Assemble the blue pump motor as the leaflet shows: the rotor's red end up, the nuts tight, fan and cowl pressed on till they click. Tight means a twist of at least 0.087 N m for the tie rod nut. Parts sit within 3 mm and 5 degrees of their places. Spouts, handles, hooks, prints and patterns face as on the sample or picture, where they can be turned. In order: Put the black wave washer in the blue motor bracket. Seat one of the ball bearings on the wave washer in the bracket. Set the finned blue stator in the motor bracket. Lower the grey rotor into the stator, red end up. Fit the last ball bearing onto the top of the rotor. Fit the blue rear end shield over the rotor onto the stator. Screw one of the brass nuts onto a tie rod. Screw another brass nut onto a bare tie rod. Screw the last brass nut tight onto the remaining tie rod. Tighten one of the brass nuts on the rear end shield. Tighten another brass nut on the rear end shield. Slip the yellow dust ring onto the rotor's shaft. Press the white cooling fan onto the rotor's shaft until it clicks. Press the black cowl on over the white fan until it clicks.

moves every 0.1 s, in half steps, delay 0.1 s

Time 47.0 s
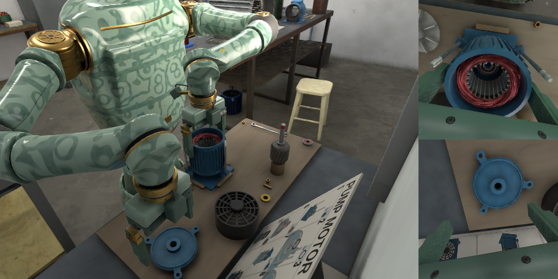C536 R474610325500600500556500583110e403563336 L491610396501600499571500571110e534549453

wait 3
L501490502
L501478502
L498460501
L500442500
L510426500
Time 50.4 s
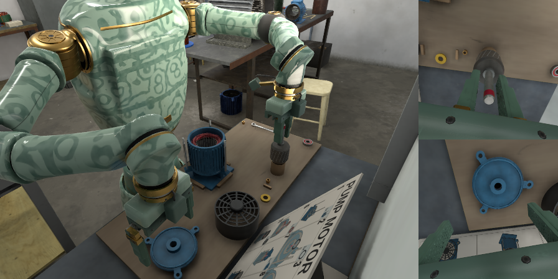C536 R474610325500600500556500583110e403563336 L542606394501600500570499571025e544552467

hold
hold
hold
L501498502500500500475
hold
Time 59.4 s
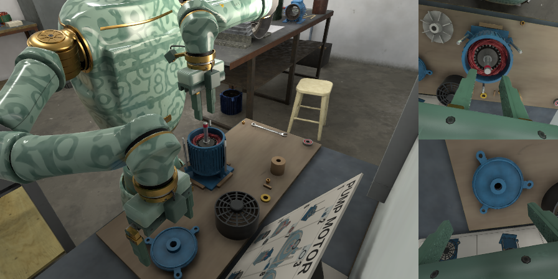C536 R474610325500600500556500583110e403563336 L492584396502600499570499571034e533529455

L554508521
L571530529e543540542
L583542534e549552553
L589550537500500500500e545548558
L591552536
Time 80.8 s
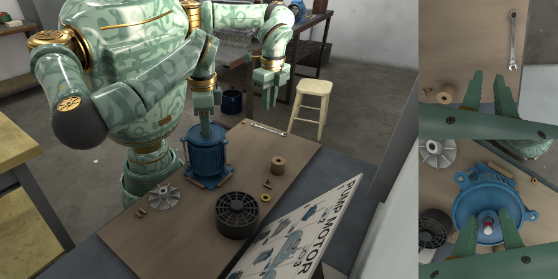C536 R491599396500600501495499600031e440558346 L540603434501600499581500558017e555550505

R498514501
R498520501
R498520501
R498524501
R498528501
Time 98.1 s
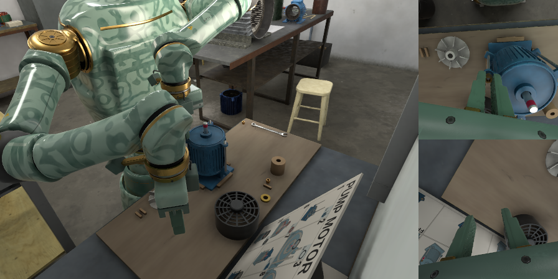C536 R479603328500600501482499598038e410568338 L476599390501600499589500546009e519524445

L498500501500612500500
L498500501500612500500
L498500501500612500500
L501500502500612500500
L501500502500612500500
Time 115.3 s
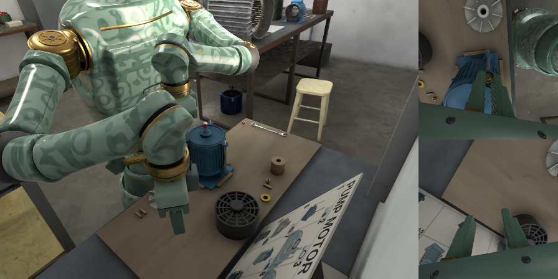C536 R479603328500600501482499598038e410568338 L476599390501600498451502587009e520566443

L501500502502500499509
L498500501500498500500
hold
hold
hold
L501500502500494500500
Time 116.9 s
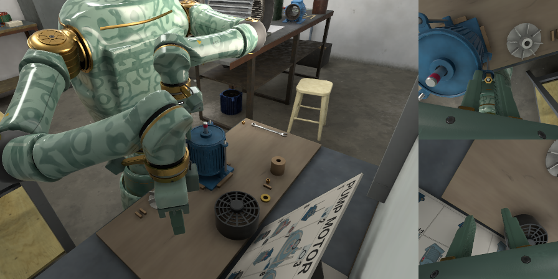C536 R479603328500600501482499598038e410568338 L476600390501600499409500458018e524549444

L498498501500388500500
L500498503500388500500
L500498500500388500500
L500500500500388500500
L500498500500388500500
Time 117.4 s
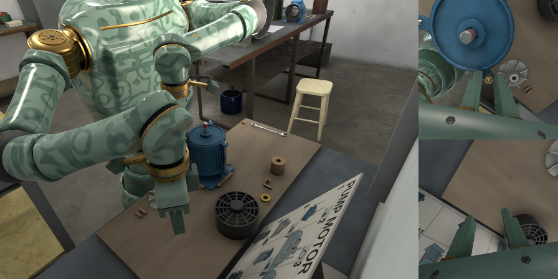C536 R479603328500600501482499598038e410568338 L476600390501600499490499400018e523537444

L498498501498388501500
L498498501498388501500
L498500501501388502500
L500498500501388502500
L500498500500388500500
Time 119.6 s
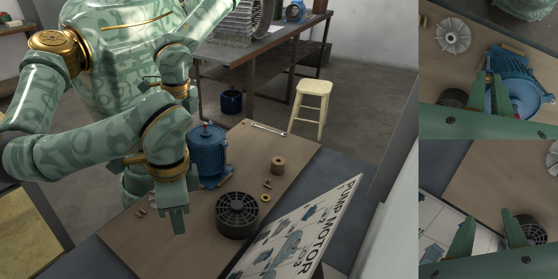C536 R479603328500600501482499598038e410568338 L476600390501600499551500586009e514516445

L498500501500532500500
L498500501500564500500
L498500501500590500500
L498500501501606502500
L498500501501612502500
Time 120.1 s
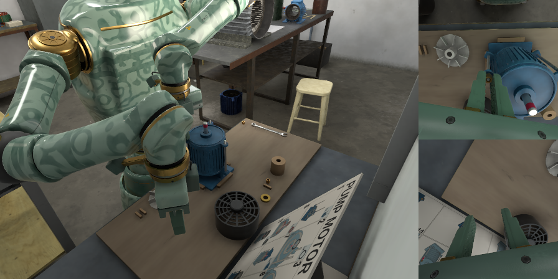C536 R479603328500600501482499598038e410568338 L476600390501600499587499550009e517521445

L498500501500612500500
L498500501500612500500
L498500501500614500500
L498500501500612500500
L498500501500612500500
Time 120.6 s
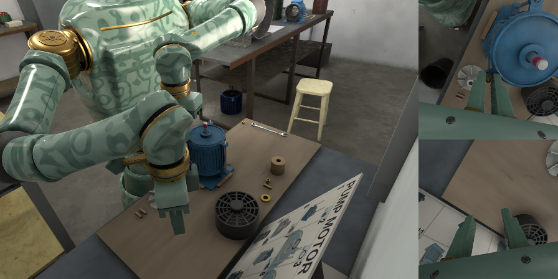C536 R479603328500600501482499598038e410568338 L476600390501600499587499450009e523534444

L498500501500612500500
L500500500500612500500
L500500500500612500500
L500500500500612500500
L500500500500612500500
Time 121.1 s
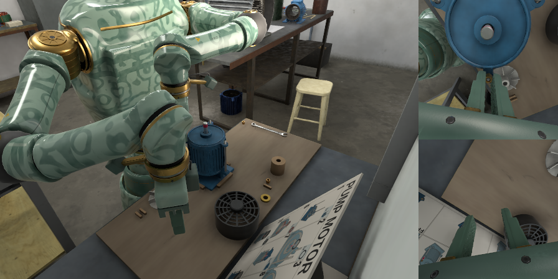C536 R479603328500600501482499598038e410568338 L476600390501600500501500400009e524545444

L500500500500612500500
L500500500498610501500e494550499
L500500500498610501500
L498500501500600500500
L498500501500580500500
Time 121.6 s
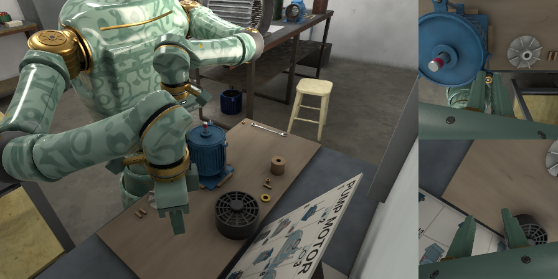C536 R479603328500600501482499598038e410568338 L476599390501600500415500447009e523557444

L498500501500548500500
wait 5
L498502501
hold
hold
L498502501500500500510
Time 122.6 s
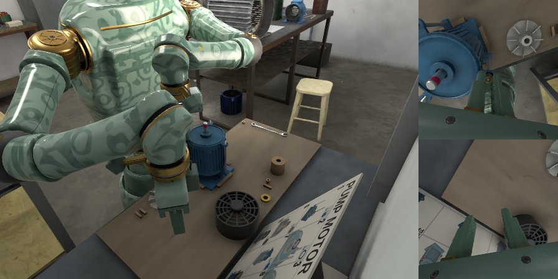C536 R479603328500600501482499598038e410568338 L476599390501600500404501473009e522560443

hold
hold
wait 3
L498490501498500501503
L501480502
L506462501500494500500
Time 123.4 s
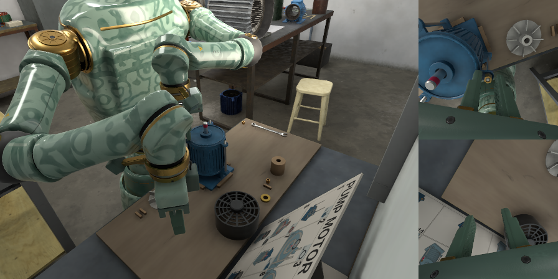C536 R479603328500600501482499598038e410568338 L476599390501600499404501473022e522560443

L513448500500486500500e507458499
L528444496500468500500e512452506
L546448494500452500500
L563464494500434500500
L576482494500420500500
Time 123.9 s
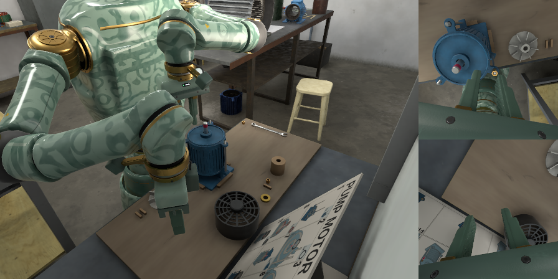C536 R479603328500600501482499598038e410568338 L482587389501600499412500453022e525549445

L582498492500414500500
L582510492500414500500
L581518493500414500500
L582524492500414500500
L582530492500414500500
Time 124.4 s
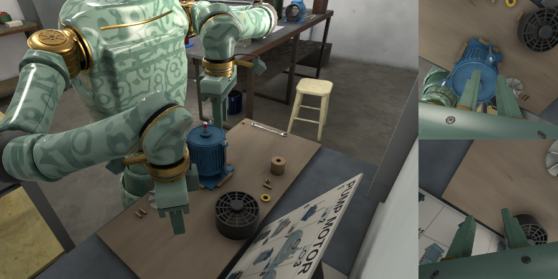C536 R479603328500600501482499598038e410568338 L503587387501600499470500404022e533542452

L579538491500414500500e515514516
L578548493499418498500
L573562493499424498500
L562574495499434498500
L548586496500446500500
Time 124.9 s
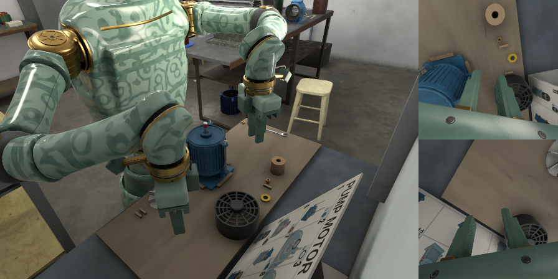C536 R479603328500600501482499598038e410568338 L525599384501600499545499411022e537546456

L533592497500464500500
L519592498499480498500
L507580499499492498500
L501564502499498498500
L498542501
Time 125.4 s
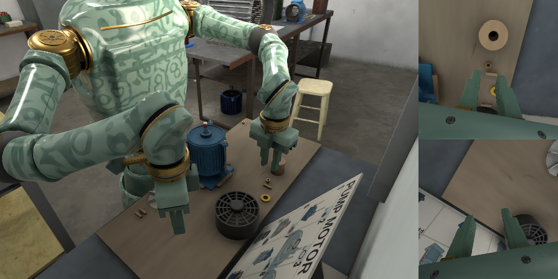C536 R479603328500600501482499598038e410568338 L533622383501600500571499429022e536559456

L497526500
L499510498500500500500
L500502500
L498498501
hold
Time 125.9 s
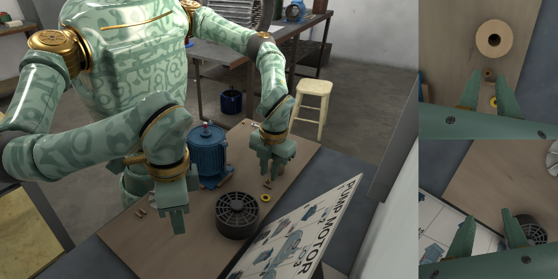C536 R479603328500600501482499598038e410568338 L533629383501600500571499430022e534563455

L498500501
L498508501
L498518501
L498522501
L498520501
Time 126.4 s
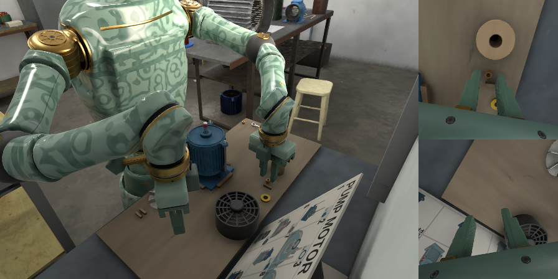C536 R479603328500600501482499598038e410568338 L533631383501600500571499429022e534564455

L501512502
hold
hold
L498498501
L498498501500500500486
hold
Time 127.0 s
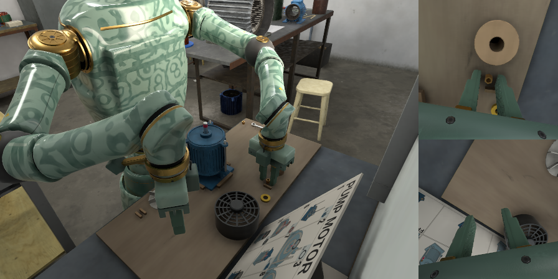C536 R479603328500600501482499598038e410568338 L533634383501600500571499429022e533566455

hold
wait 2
L500500500500500500497
L500500500500500500507
hold
hold
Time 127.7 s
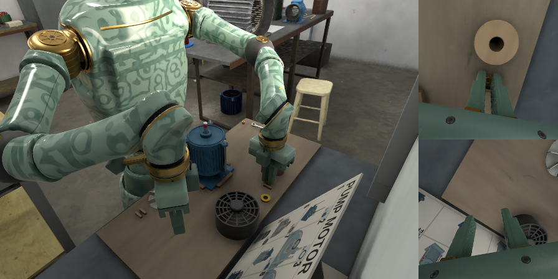C536 R479603328500600501482499598038e410568338 L533634383501600500571499429009e533566455

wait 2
L498490501
L497476502500498500500
L496456501500490500500
L490438500500476500500
L478424502500454500500
L468418502500432500500e510432503
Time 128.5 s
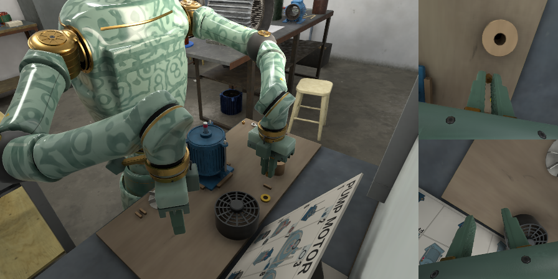C536 R479603328500600501482499598038e410568338 L532626383501600499577499436009e535561456

L464422503501418502500
L462432504501412502500
L462442504501410502500
L462448504500408500500
L460454504500408500500
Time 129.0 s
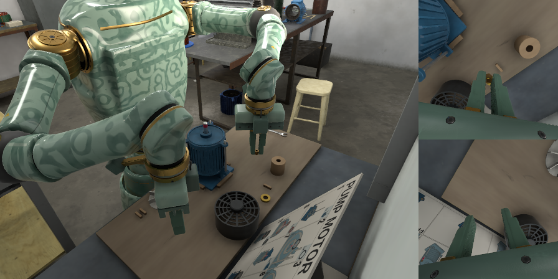C536 R479603328500600501482499598038e410568338 L523607384501600500600499504009e536544455

L458458502498406501500
L461460502498406501500
L462462504501408502500
L460464504501408502500
L460468504500408500500
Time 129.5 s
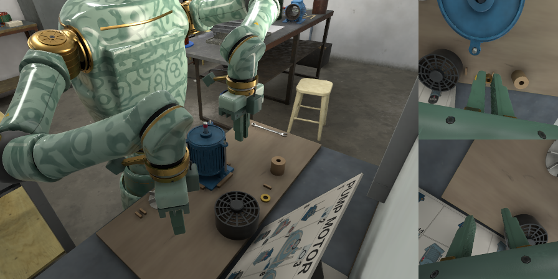C536 R479603328500600501482499598038e410568338 L513596385501600500563500578009e532529454

L462478504500412500500e469448496
L467488503498422501500e469454496
L478502502498446501500
L490510500500472500500
L496508501
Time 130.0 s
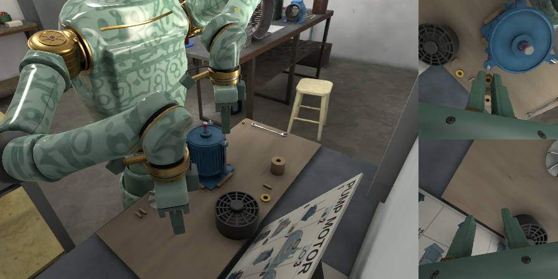C536 R479603328500600501482499598038e410569338 L504592386501600499495501600009e524517452

hold
hold
L498506501
L498516501
L498522501
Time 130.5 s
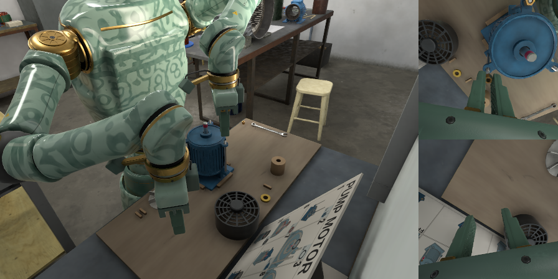C536 R479603328500600501482499598038e410568338 L503594386501600500491500600009e524517452

L500522500500500500500
L500518500
L501514502
L500508503
hold
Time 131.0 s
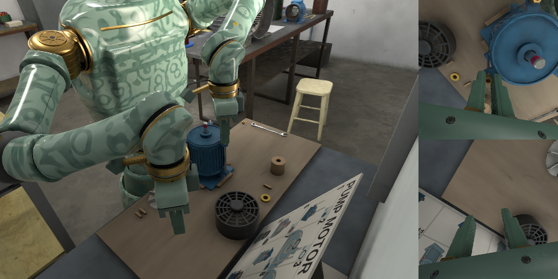C536 R479603328500600501482499598038e410568338 L503599386501600500491500600010e524520451

hold
L500500503500522500500
L500500503500548500500
L500500503500576500500
L500500503500598500500
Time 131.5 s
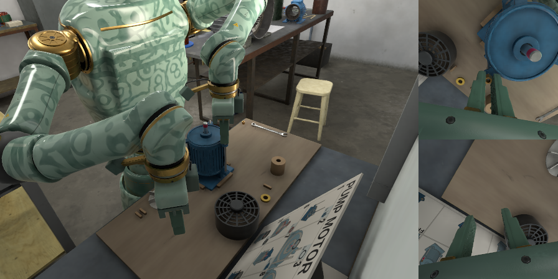C536 R479603328500600501482499598038e410568338 L503599386501600499515500599009e526522451

L500500503503610500500
L500500503503612500500
L498500501500612500500
L498500501498612501500
L498500501501610502500
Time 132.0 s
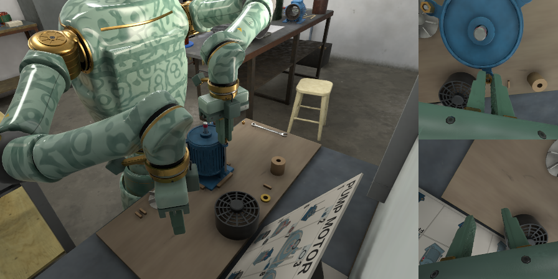C536 R479603328500600501482499598038e410568338 L503599386501600500591499541009e531532452

L498502501500610500500
L498502501500612500500
L498500501500612500500
L498500501501610502500
L498502501501610502500
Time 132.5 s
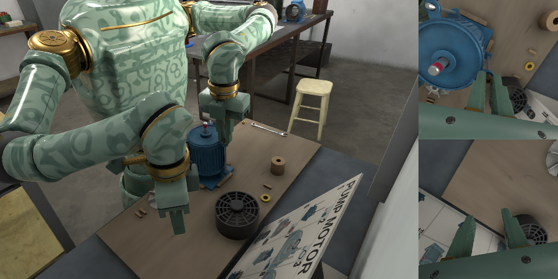C536 R479603328500600501482499598038e410568338 L503599385501600500582499443009e533542452

L498502501500610500500
L498500501500610500500
L498500501501610502500
L497502502501612502500
L497500502498612501500
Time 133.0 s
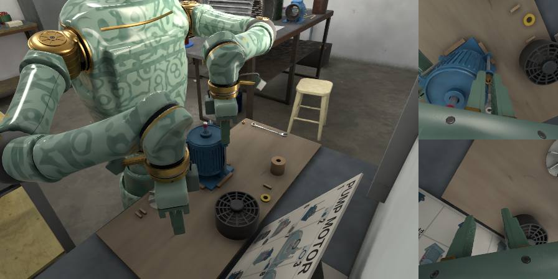C536 R479603328500600501482499598038e410568338 L504599385501600500495500400009e533552451

L497500502500610503500
L497500502501610502500
L497500502500610500500
L497500502500610500500e485540497
L497500502501610502500
